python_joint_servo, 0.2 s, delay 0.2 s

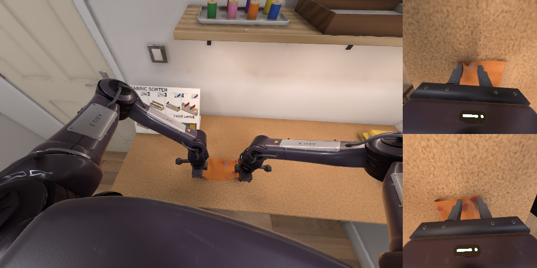R joints 82 26 -124 97 -52 -13 58, 412 -117 26, 4 1 -100, -98 -18 -4, 36. L joints 83 23 -127 102 -52 -17 86, 374 100 26, 4 1 -100, 98 17 4, 36. Torso joints 809. Base. Camera 127 19 730, 57 15 -81, 26 -97 0
right.servo_j([1.431, 0.460, -2.160, 1.685, -0.911, -0.228, 1.018])
right.gripper.move(0.036)
left.servo_j([1.447, 0.405, -2.209, 1.785, -0.910, -0.291, 1.504])
left.gripper.move(0.036)
torso.move(0.809)
base.move(0.000, 0.000, 0.000)

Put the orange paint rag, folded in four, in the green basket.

right.servo_j([1.445, 0.466, -2.152, 1.701, -0.926, -0.225, 1.027])
left.servo_j([1.460, 0.414, -2.202, 1.799, -0.921, -0.286, 1.508])
